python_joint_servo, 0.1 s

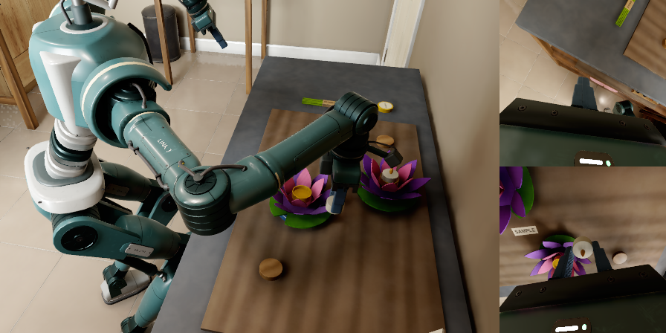R joints 79 89 -70 97 -88 101 42, 363 -513 863, -4 1 -100, -56 -83 1, 35. L joints 132 59 -125 127 -92 56 42, 449 197 904, 46 -21 -86, -42 -91 0, 0. Torso joints 245. Base. Camera -79 -968 1472, 36 67 -65, 88 -48 -1
right.servo_j([1.376, 1.555, -1.215, 1.701, -1.538, 1.765, 0.739])
right.gripper.move(0.035)
left.servo_j([2.302, 1.034, -2.177, 2.209, -1.614, 0.985, 0.740])
left.gripper.move(0.000)
torso.move(0.245)
base.move(0.000, 0.000, 0.000)

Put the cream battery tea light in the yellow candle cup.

right.servo_j([1.383, 1.547, -1.187, 1.830, -1.503, 1.790, 0.715])
right.gripper.move(0.030)
